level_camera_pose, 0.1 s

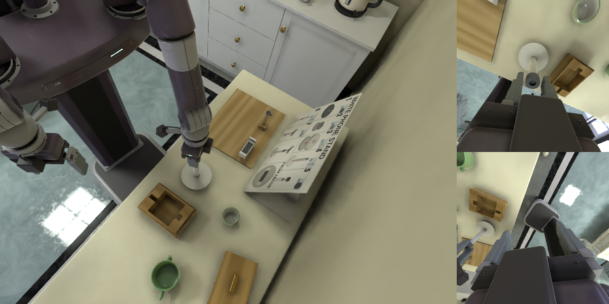R -340 600 245, 1 100 0, -100 1 -1, 94. L -31 725 347, 0 100 0, -27 0 -96, 39. Base. Camera 1694, 8 89 45, 100 -9 0
R415650311501600500400501499094 L492681337500600500473500404039 B500500500

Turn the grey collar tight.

L492681337500600500523500403039
